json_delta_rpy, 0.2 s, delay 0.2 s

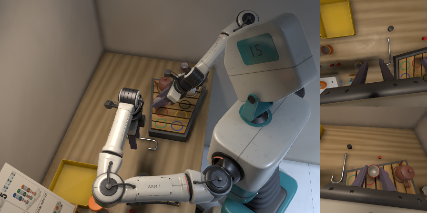R 497 -12 102, 56 20 -80, 34 -94 0, 45. L 410 220 138, 0 0 -100, 52 -86 0, 41. Base. Camera -95 645 1159, 41 -47 -78, -76 -65 -1

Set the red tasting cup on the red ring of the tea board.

{"right": {"position": {"x": -2.5, "y": 0.3, "z": -2.1}, "grip": 0.32}}
